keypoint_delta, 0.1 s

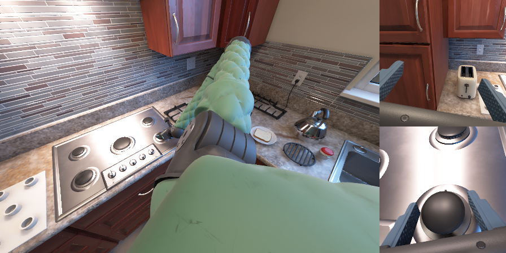R -201 660 622, -64 60 48, 60 0 80, 71. L -641 124 -498, -77 7 63, 63 26 73, 110. Base. Head -74 44. Camera 703, 0 69 72, 100 0 0

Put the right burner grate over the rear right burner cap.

R521464509519502532501502490 L501500499499500501499500501 B500500500
